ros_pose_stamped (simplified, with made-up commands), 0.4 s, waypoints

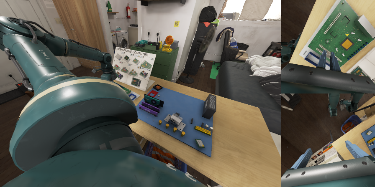R 329 -269 295, 1 1 -100, 0 100 1, 110. L 197 631 101, 0 -1 -100, 71 71 -1, 13. Base. Head 57 40. Camera 75 71 497, 42 64 -64, 84 -54 0
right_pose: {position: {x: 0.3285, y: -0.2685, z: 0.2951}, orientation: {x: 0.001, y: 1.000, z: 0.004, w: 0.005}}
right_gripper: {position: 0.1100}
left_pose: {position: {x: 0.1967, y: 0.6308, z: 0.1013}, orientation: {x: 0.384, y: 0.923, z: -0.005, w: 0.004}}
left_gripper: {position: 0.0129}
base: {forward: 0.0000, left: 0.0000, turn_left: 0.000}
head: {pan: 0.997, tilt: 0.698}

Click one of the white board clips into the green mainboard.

left_pose: {position: {x: 0.1061, y: 0.7215, z: 0.0832}, orientation: {x: 0.482, y: 0.876, z: -0.002, w: 0.001}}
left_gripper: {position: 0.0001}
base: {forward: 0.0001, left: -0.0001, turn_left: -0.001}
